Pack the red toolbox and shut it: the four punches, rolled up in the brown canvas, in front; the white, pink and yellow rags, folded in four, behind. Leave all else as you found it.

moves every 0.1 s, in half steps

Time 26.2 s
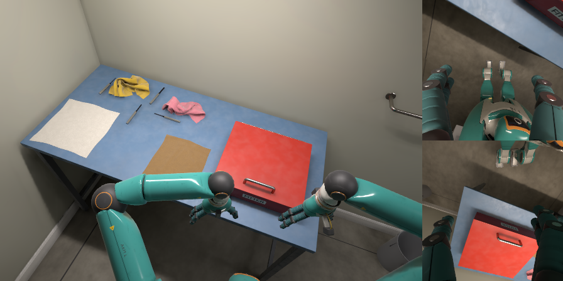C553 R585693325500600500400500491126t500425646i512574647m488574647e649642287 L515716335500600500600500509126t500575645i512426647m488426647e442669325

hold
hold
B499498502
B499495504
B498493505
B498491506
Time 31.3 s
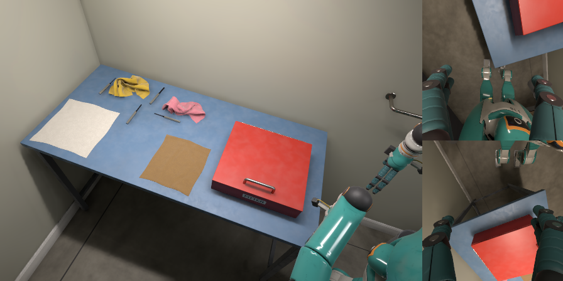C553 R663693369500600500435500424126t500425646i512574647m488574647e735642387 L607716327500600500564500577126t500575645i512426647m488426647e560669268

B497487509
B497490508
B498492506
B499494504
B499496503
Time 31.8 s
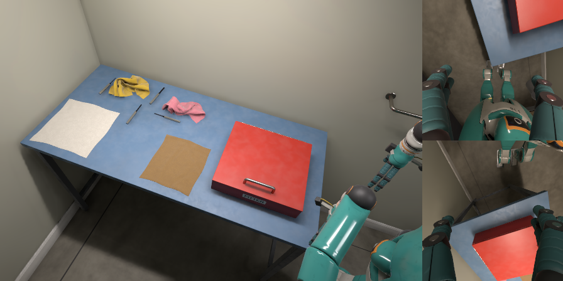C553 R664693372500600500437500422126t500425646i512574647m488574647e736642391 L609716328500600500562500578126t500575645i512426647m488426647e565669268

hold
hold
hold
hold
hold
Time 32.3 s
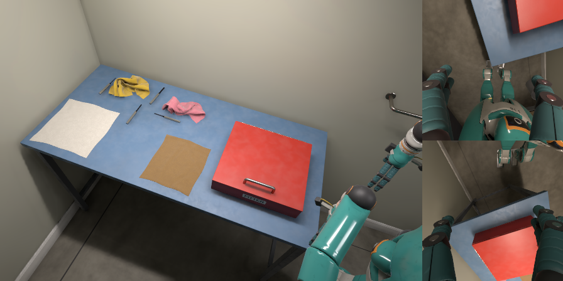C553 R664693372500600500437500422126t500425646i512574647m488574647e736642392 L609716328500600500562500578126t500575645i512426647m488426647e566669268

hold
hold
Rt500504500i500496500m500496500 L487486491505500507500
Rt500512500i500488500m500488500 L474470481511500513500
L460456472515500519500
Rt500510499i500490499m500490499 L454448467519500524500
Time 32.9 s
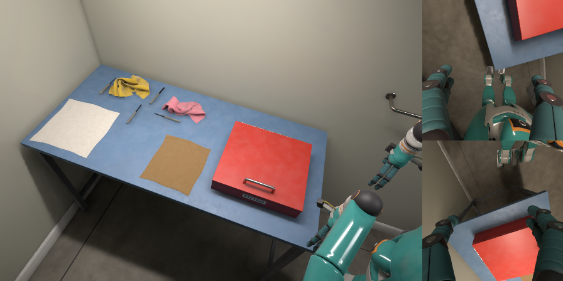C553 R664693372500600499437499422111t500435646i512563647m488563647e736642392 L604710324492599506562500578126t500575645i512426647m488426647e565665261

Rt500507499i500489499m500489499 L451444465521500525500
Rt500506500i500489500m500489500 L449446464520500526500
Rt500506500i500488500m500488500 L448446466520500526500
Rt500506500i500487500m500487500 L451446465520500526500
Rt500508500i500488500m500488500 L451446465518500526500
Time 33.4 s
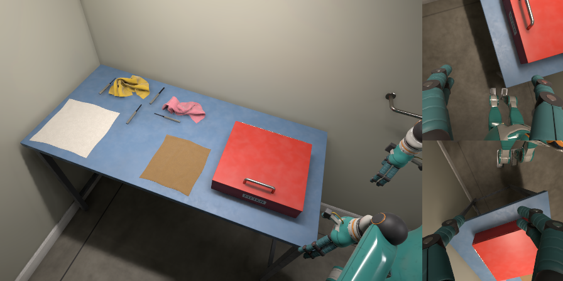C553 R664693372500600499437499422084t500445645i512546646m488546646e736642392 L590695315468591526562500578126t500575645i512426647m488426647e566661241

Rt500508500i500488500m500488500 L450446466519500524500e515494422
Rt500509500i500495500m500495500 L448444466521502525500
Rt500509500i500495500m500495500 L449444464520500526500
Rt500509500 L450446466520500526500
Rt500501500i500499500m500499500 L450448466521500525500
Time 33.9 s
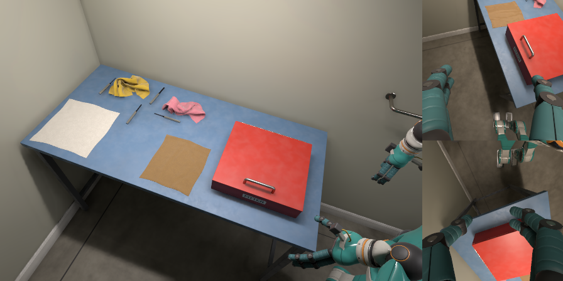C553 R664693372500600499437499422060t500459646i512535647m488535647e736642392 L575679306449575542563500578126t500575645i512426647m488426647e571661221

Rt500508499i500492499m500492499 L453452468519500524500
Rt500503500i500499500m500499500 L459456471516500520500
Rt500502500 L467464478514500516500
Rt500501500 L474474484510500512500
Rt500502500 L486486492505500507500
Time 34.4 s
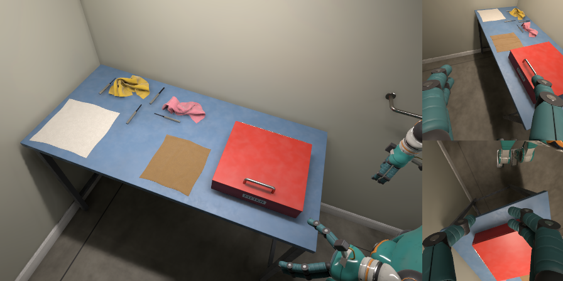C553 R664693372500600499437499422054t500463645i512533646m488533646e736642392 L565668299437559551563500578126t500575645i512426647m488426647e578665205

Ri500501500m500501500
hold
hold
hold
R498500499498502504500
R494502499494502506500
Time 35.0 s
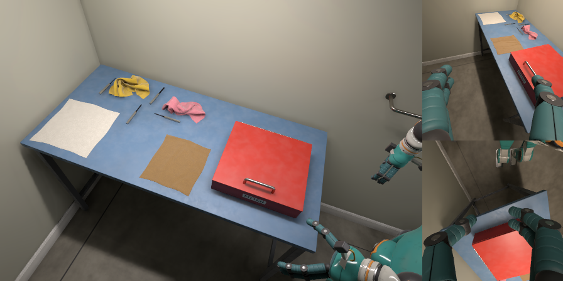C553 R664693371498600498437498423052t500465645i512534646m488534646e737642392 L564668299436557552563500578126t500575645i512426647m488426647e578665205

R489502499490504510500e513508505
R484502496483508516500e520512506
R478502495480510521500e524518510
R473500495475510525500e526526514
R467496494471512530500e530530516
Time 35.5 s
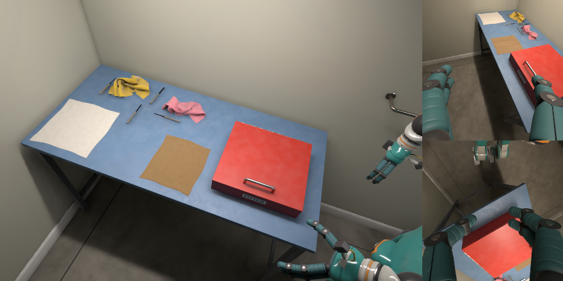C553 R657694370479596481434472431052t500465645i512534646m488534646e742646394 L564668299437557552563500578126t500575645i512426647m488426647e579665204

R462490495467514532500e531536519
R456484497462518537500e530542520
R450478500460520540500e531550523
R445468505457522543500e529556527
R442460510451522544500e527564530
